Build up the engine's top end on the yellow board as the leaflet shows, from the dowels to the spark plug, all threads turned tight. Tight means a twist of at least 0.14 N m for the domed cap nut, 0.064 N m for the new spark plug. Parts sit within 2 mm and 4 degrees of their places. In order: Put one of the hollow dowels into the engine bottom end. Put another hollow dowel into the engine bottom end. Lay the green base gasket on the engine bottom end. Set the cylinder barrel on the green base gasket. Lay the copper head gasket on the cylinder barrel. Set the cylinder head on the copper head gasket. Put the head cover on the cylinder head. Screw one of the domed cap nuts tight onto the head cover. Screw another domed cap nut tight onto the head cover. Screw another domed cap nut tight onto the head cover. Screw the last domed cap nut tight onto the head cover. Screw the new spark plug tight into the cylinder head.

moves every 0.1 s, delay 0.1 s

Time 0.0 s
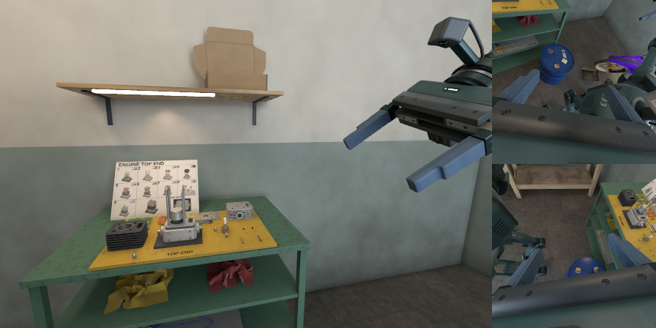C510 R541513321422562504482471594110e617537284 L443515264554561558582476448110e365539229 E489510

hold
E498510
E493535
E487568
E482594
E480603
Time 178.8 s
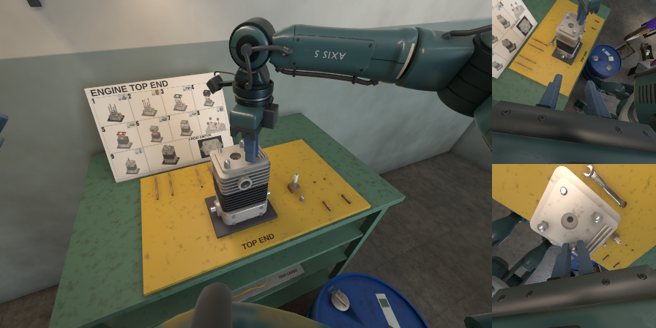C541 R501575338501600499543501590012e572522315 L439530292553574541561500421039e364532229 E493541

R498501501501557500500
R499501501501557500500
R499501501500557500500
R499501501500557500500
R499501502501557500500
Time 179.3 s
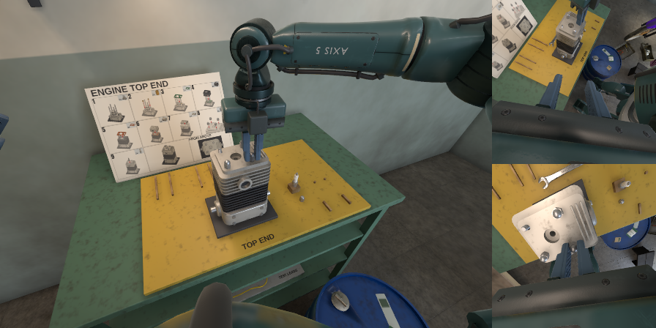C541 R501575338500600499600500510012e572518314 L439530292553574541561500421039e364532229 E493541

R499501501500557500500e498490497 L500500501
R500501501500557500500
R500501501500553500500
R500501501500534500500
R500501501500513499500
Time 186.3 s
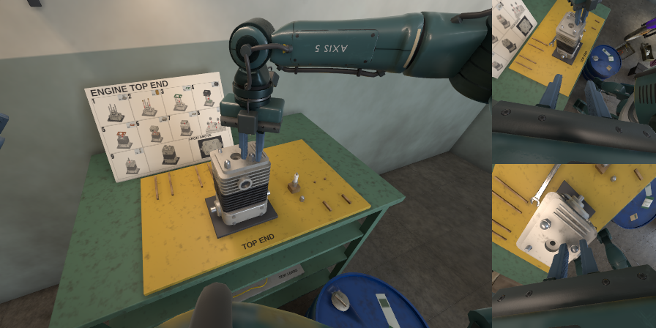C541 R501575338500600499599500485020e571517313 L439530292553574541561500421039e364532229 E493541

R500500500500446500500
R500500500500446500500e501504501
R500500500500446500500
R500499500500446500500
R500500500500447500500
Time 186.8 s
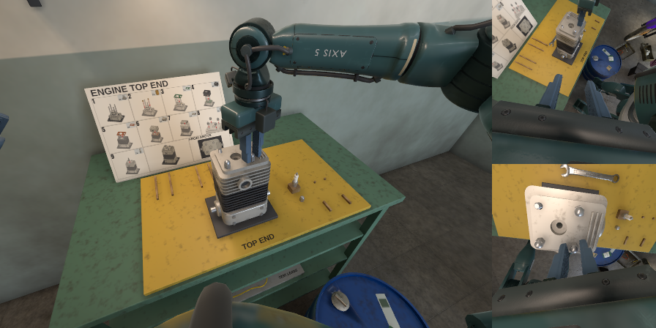C541 R501575339500600499560500580020e572522315 L439530292553574541561500421039e364532229 E493541

R500500500500447500500
R500500500500446500500
R500500500500446500500
R500500500500446500500
R500500500500446500500e499503501
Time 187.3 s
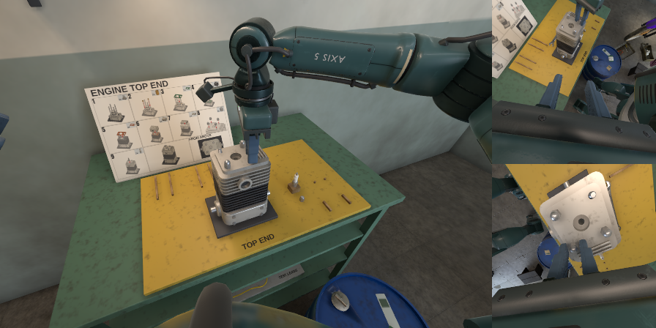C541 R501575339500600500477500597020e572525315 L439530292553574541561500421039e364532229 E493541

R500500500499446500500
R500500500500447500500
R500500500500446500500
R500500499500450500487
R500500500500466500500
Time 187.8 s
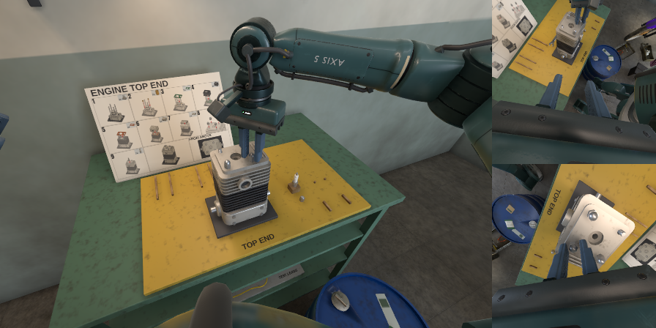C541 R501575338500600499403500526020e572528316 L439530292553574541561500421039e364532229 E493541

R500500500500486500500
R500500500500504500500
R500500500500518500500
R500500500500534500500e500494499
R500500500500547500500
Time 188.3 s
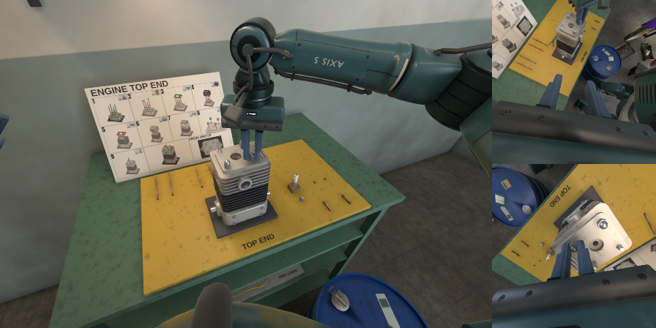C541 R501575338500600499403500523012e572527316 L439530292553574541561500421039e364532229 E493541

R500500500500553500500
R500500500500555500500
R500500500500555500500
R500500500500555500500e500492498
R500500500500555500500
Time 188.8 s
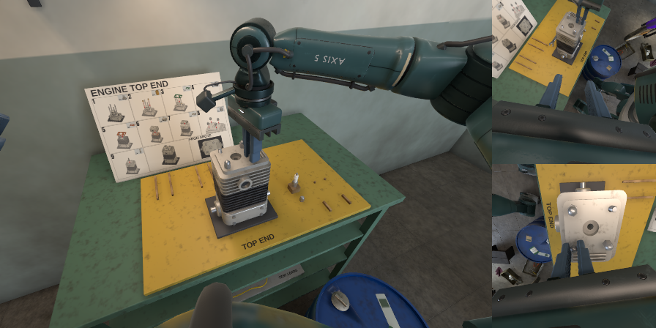C541 R501575338500600499454501589012e572526316 L439530292553574541561500421039e364532229 E493541

R500500500500555500500
R500500500500555500500
R500500500500555500500
R500500500500554500500
R500500500500554500500e499491498
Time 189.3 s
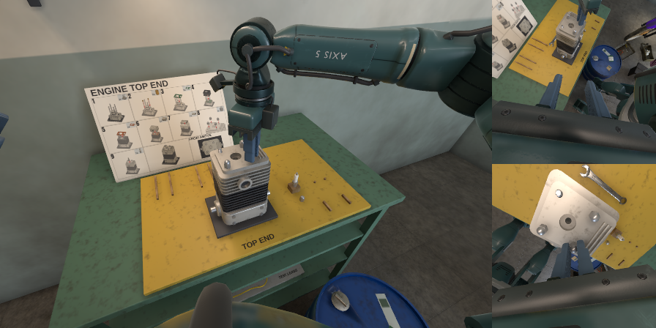C541 R501575338500600499550501587012e572522315 L439530292553574541561500421039e364532229 E493541

R500500500500555500500
R500500500500555500500
R500500500500555500500
R500500500500555500500
R499500500500555500500e497490497
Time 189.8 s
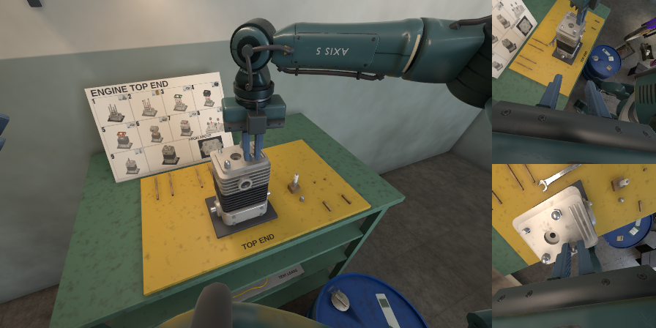C541 R501575338500600500600500506012e572518314 L439530292553574541561500421039e364532229 E493541

R499500500500554500500
R499500500500554500500
R499500500499551500500
R499500500499533500500
R499500500500513500500
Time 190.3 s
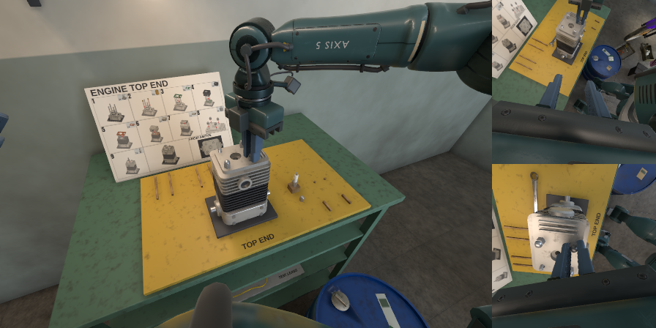C541 R501575338500600499561499420012e571514312 L439529292553574541561500421039e364532229 E493541

hold
hold
R499500500500497500510
R499500500500494500508
R499500500500488500500
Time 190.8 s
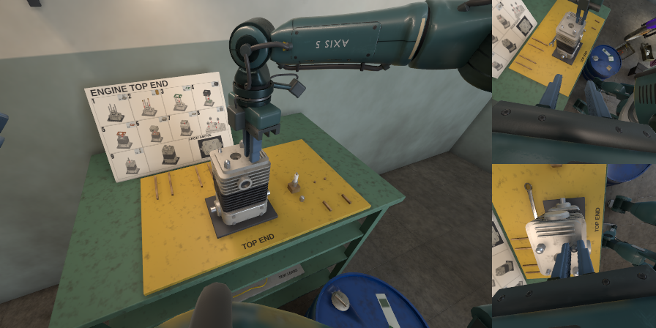C541 R501575338500600499552499414013e571513312 L439530292553574541561500421039e364532229 E493541

R500500500500480500500
R501500500500466500500
R501500500500453500500
R500500500500447500500e502506502
R500500500500446500500
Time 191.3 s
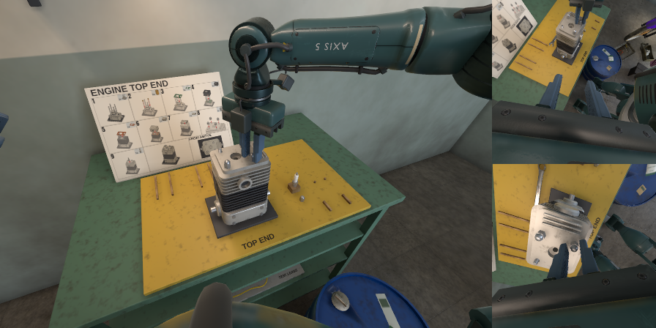C541 R501575338500600499591499457020e571517313 L439530292553574541561500421039e364531229 E493541

R500500501500447500500
R500500500500447500500
R500500500500446500500
R500500500500446500500
R500500500500446500500
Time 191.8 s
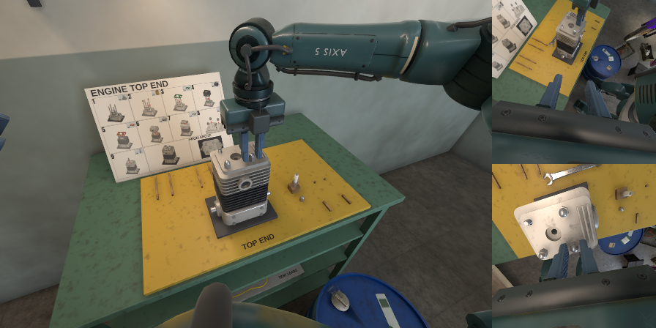C541 R501575338500600499591500542020e572520314 L439530292553574541561500421039e364532229 E493541

R500500500500446500500e501505501
R500500500500446500500
R500499500500446500500
R500500500500446500500
R500501500500447500500
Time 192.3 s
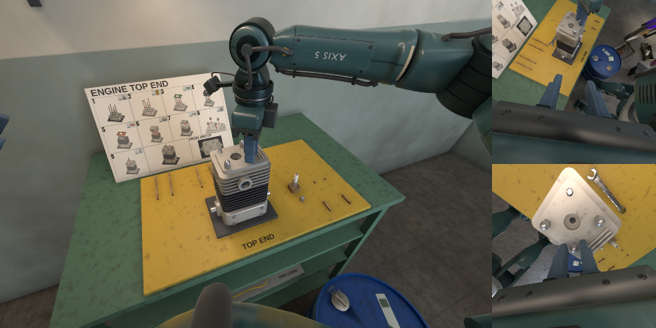C541 R501575338500600500515500599020e572523315 L439530292553574541561500421039e364532229 E493541

R500500500499447500500
R500500500500447500500e499503501
R500500500500446500500
R500500500500446500500
R500500500500446500500
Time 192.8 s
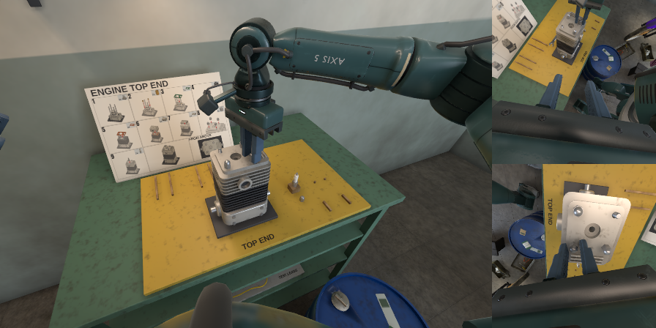C541 R501575338500600500427500568020e572526316 L439530292553574541561500421039e364532229 E493541

R500500500500449500487
R500500500500466500500
R500500500500486500500
R500500500500504500500
R500500500500518500500
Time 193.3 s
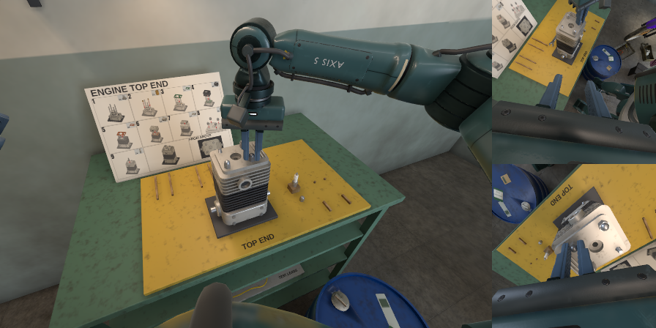C541 R501575338500600499400500505012e572529316 L439530292553574541561500421039e364532229 E493541

R500500500500534500500e500494499
R499500500500547500500
R499500500500553500500
R500500500500555500500
R500500500500555500500
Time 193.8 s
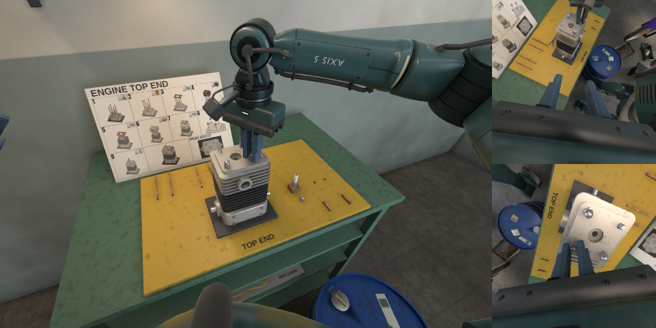C541 R501575338500600499423501564012e572527316 L439530292553574541561500421039e364532229 E493541

R500500500500555500500e500492498
R500500500500554500500
R500500500500555500500
R500500500500555500500
R500500500500555500500
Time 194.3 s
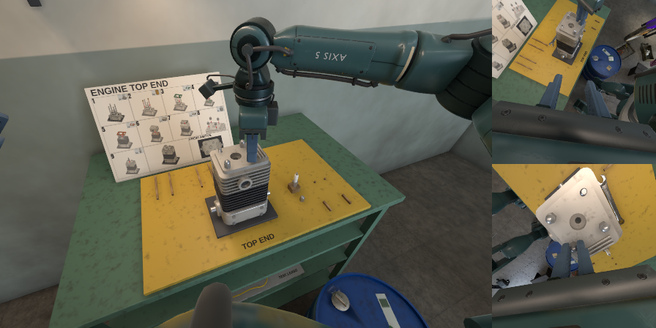C541 R501575338500600499512501599012e572523315 L439530292553574541561500421039e364532229 E493541

R500500500500555500500
R500500500500554500500e499491498
R500500500500554500500
R500500500500555500500
R500500500500555500500
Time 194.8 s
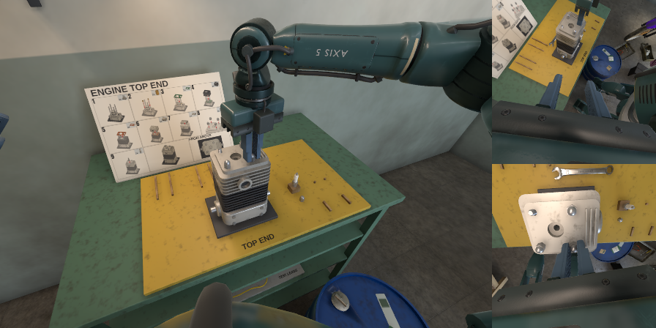C541 R501575338500600499590500544012e572520314 L439530292553574541561500421039e364532229 E493541

R500500500500555500500
R500500500500555500500
R499500500500555500500e497489497
R499500500500555500500
R499500500500551500500
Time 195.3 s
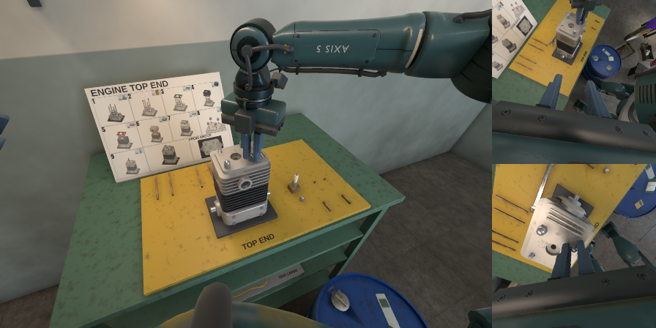C541 R501575338500600500586500448012e571516313 L439530292553574541561500421039e364532229 E493541

R500500500499533500500
hold
hold
R499500500500500500500
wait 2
R499500500500498500510
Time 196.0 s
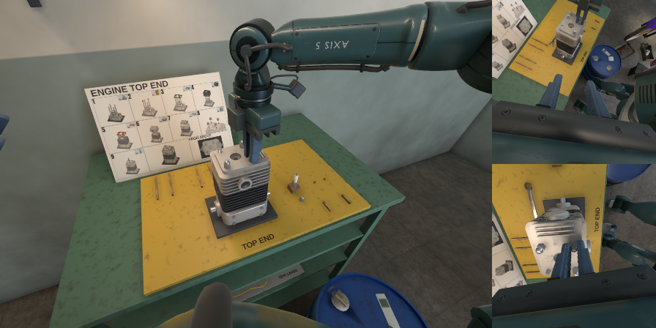C541 R501575338500600499551499414012e571514312 L439530292553574541561500421039e364532229 E493541

R499500500500495500508
R500500500500488500500
R501500500500480500500
R501500500500466500500
R500500500500454500500
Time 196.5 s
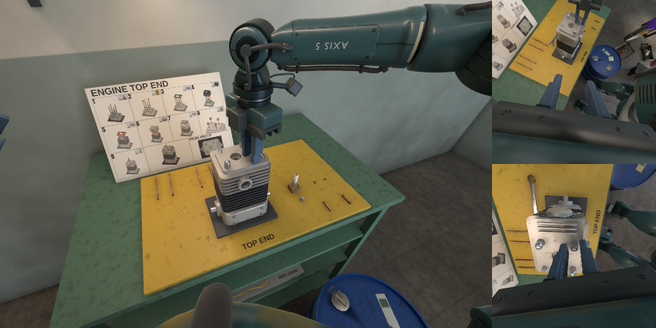C541 R501575338500600499565499424020e571515313 L439530292553574541561500421039e364532229 E493541

R500500500500448500500
R500500500500446500500
R500500500500446500500e501505501
R500500500500446500500
R500499501501446500500
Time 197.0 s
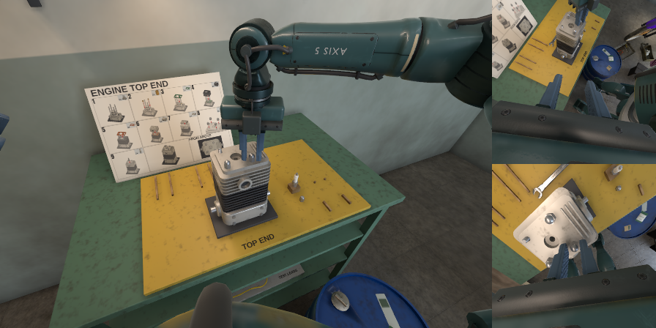C541 R501575338500600499600500505020e572519314 L439530292553574541561500421039e364532229 E493541

R500500501500446500500
R500500500500446500500
R500500500500446500500
R500500500500447500500
R500500500500447500500e501504501
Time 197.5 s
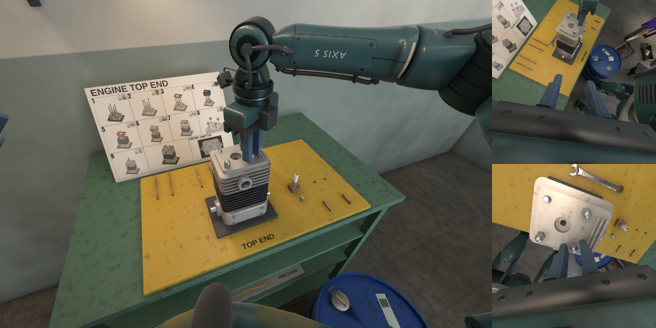C541 R501575339500600500552500586020e572522315 L439530292553574541561500421039e364532229 E493541

R500500500500446500500
R500500499500446500500
R500500500499446500500
R500500500499446500500
R500500500500446500500
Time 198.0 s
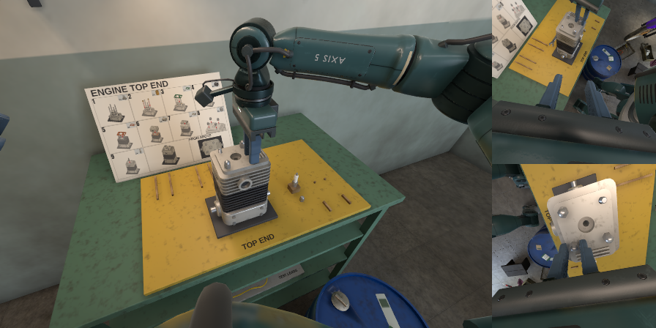C541 R501575338500600499458501591020e572526316 L439530292553574541561500421039e364532229 E493541

R500500500500447501500
R500500500500446500500e501502500
R500500500500449500487
R500500500500466500500
R500500500500486500500
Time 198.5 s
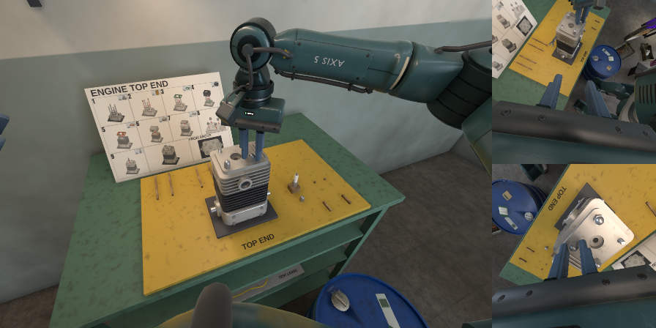C541 R501575338500600499402500518014e572528316 L439530292553574541561500421039e364532229 E493541

R500500500500504500500
R500500500500518500500
R499500500500534500500
R499500500500547500500
R500500500500553500500
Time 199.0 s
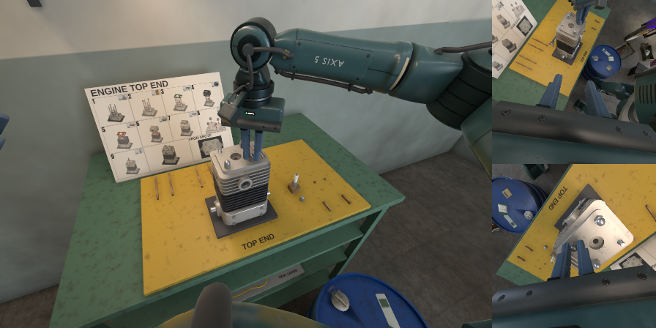C541 R501575338500600499405500531012e572528316 L439530292553574541561500421039e364532229 E493541

R500500500500555500500e499493499
R500500500500555500500
R500500500500555500500
R500500500500555500500
R500500500500555500500
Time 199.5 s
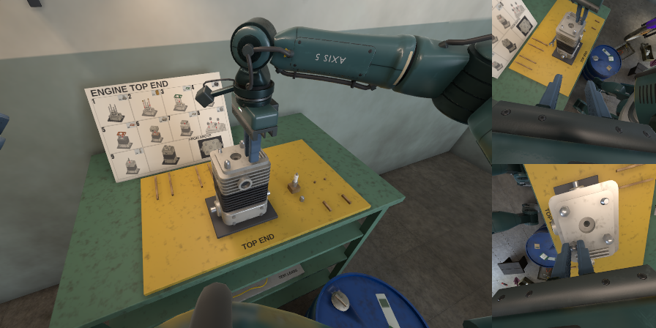C541 R501575338500600499473501596012e572525315 L439530292553574541561500421039e364532229 E493541

R500500500500554500500e499491498
R500500500500555500500
R500500500500555500500
R500500500500555500500
R500500500500554499500
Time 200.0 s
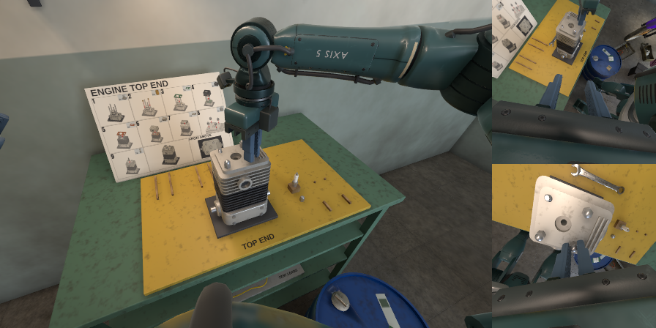C541 R501575338500600500566500575012e572521314 L439530292553574541561500421039e364532229 E493541

R500500500500554499500
R500500500500555500500e498491498
R500500500500555500500
R500500500500555500500
R499500500500555500500
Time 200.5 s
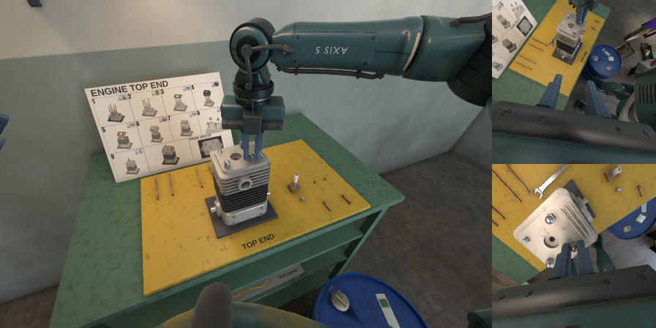C541 R501575338500600499599500486012e572518314 L439530292553574541561500421039e364532229 E493541

R499500500500555500500
R499500500500551500500e497490497
R500500500500532500500
R499500500500512500500
R499500500500502500500
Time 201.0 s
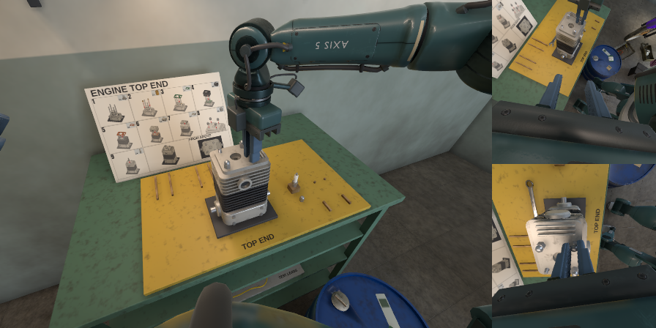C541 R501575338500600499552499415012e571514312 L439530292553574541561500421039e364532229 E493541

hold
R499500500500499500510
R499500500500498500508
R500500500500495500500
R501500500500488500500
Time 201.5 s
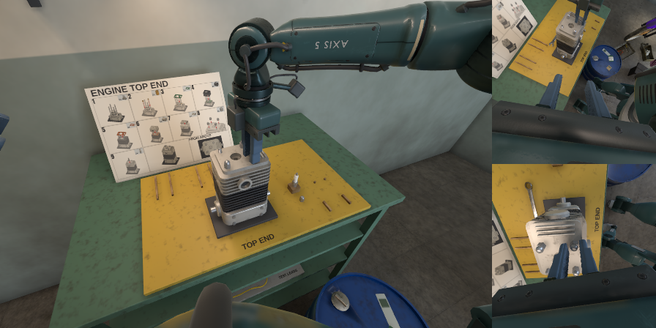C541 R501575338500600499552499415020e571514312 L439530292553574541561500421039e364532229 E493541

R501500500500480500500
R500500500500466500500
R500500500500454500500
R500500500500448500500
R500500500500446500500
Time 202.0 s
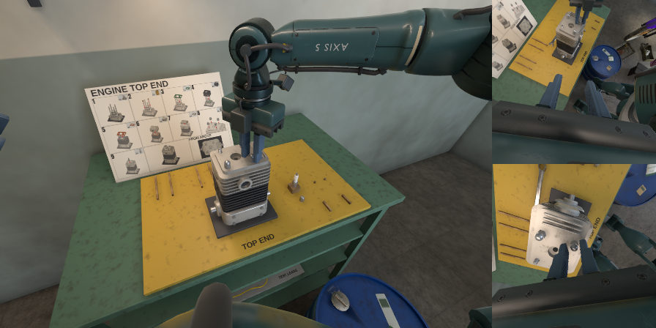C541 R501575338500600499586499449020e571516313 L439530292553574541561500421039e364532229 E493541

R500500500500446500500
R500500500500446500500e501505501
R500500500500446500500
R500500500500447500500
R500500500500447500500
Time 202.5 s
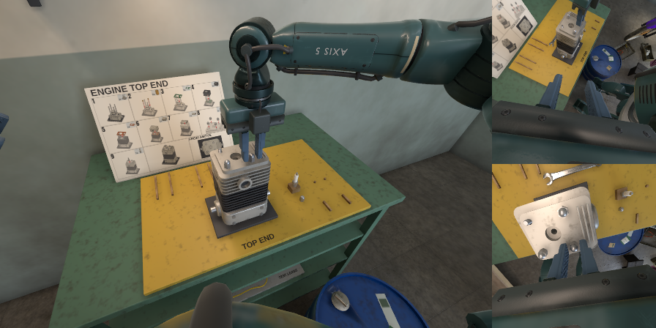C541 R501575338500600500590500543020e572520314 L439530292553574541561500421039e364532229 E493541

R500500500500446500500
R500500500500446500500
R500500500500446500500
R500500500500446500500e500504501
R500500500500446500500
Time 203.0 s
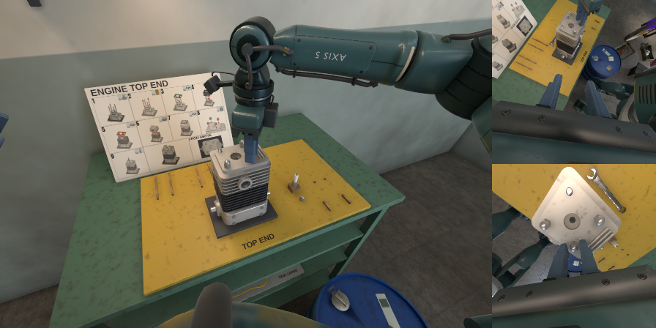C541 R501575338500600500515500599020e572524315 L439530292553574541561500421039e364532229 E493541

R500500500500447500500
R500500500500447500500
R500500500500446500500
R500500500499446500500
R500500500499446500500e499503501
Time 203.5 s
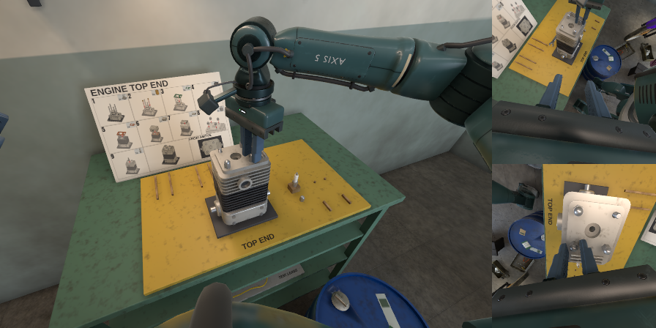C541 R501575338500600500427500568020e572527316 L439530292553574541561500421039e364532229 E493541

R500500500500449500487
R500500500500466500500
R500500500500486500500
R500500500500504500500
R500500500500518500500
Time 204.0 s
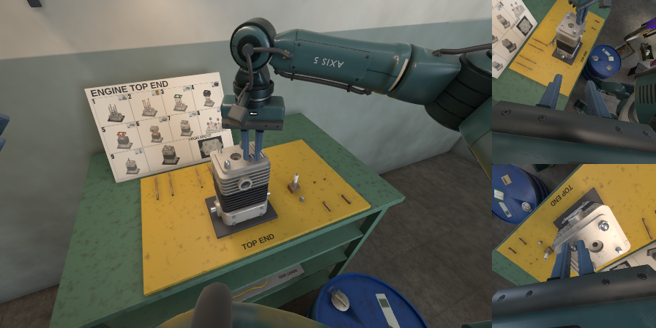C541 R501575338500600499400500505012e572529316 L439530292553574541561500421039e364532229 E493541

R500500500500535500500
R500500501500547500500
R500500501500553500500
R500500501500555500500e501492498
R500500500500555500500
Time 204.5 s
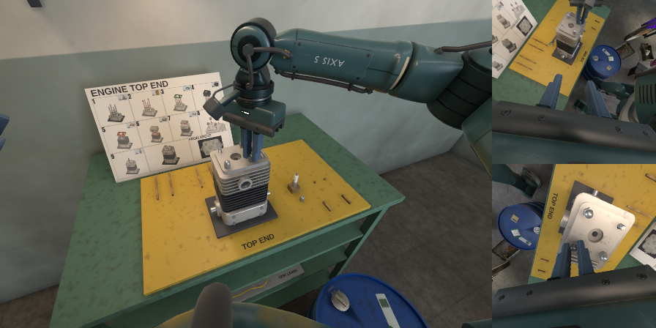C541 R501575338500600499423501564012e572528316 L439530292553574541561500421039e364532229 E493541

R500500500500555500500
R500500500500555499500
R500500500500555499500
R500500500500555500500
R500500500500554500500e499491498
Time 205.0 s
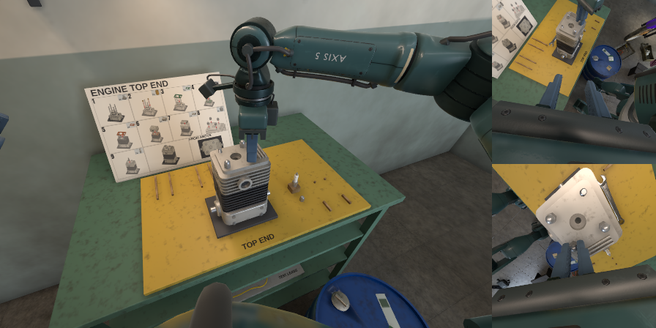C541 R501575338500600499512501599012e572524315 L439530292553574541561500421039e364532229 E493541

R500500500500554500500
R500500500500555499500
R500500500500555499500
R500500500500555500500
R500500500500555500500
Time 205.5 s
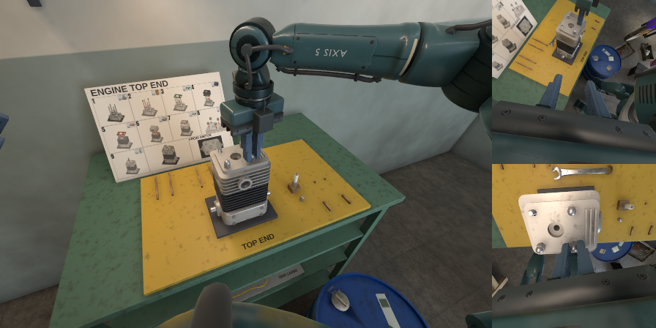C541 R501575338500600499590500544012e572520314 L439530292553574541561500421039e364532229 E493541

R500500500500555500500
R500500500500555500500e498489497
R499500500500554500500
R499500500500554500500
R499500500500551500500
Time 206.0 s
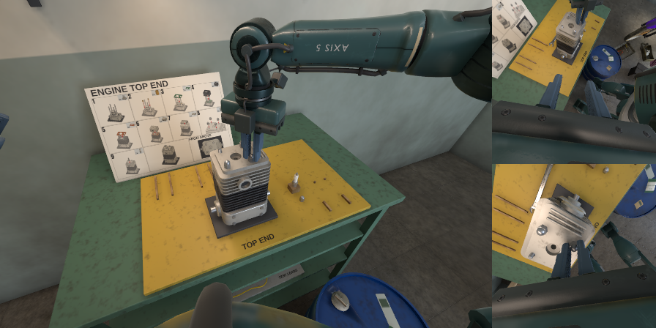C541 R501575338500600499586500449012e571516313 L439530292553574541561500421039e364532229 E493541

R499500500500534500500
hold
R500500501500504500500
hold
hold
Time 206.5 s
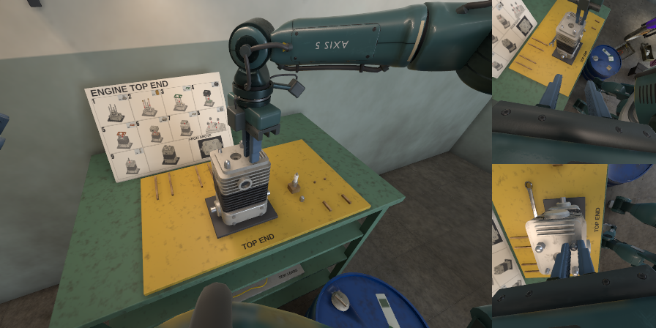C541 R501575338500600499552499415013e571514312 L439530292553574541561500421039e364532229 E493541

R500500501500501500511
hold
hold
hold
R501498500500499500500
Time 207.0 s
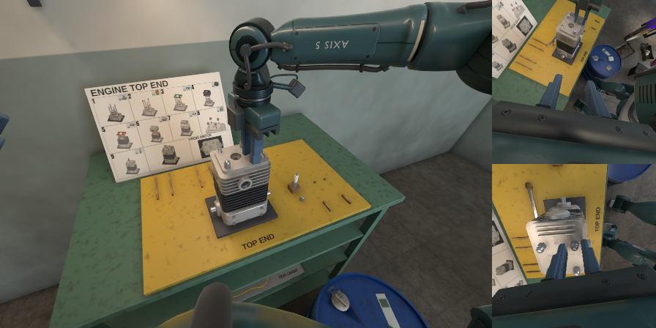C541 R501575338500600499551499414024e571514312 L439530292553574541561500421039e364532229 E493541

R502488500500498500500
R505479501500495500504
R514479504500487500500
R524485508500479500500
R536497512500472500500
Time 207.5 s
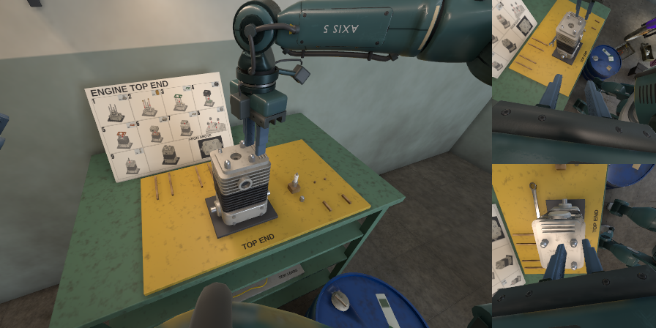C541 R504569339500600499559499419028e573512311 L439530292553574541561500421039e364532229 E493541

R543509514500467500500
R545520514500465499500
R543528514500463499500
R538536513500463500500
R534542511500462500500e521520494
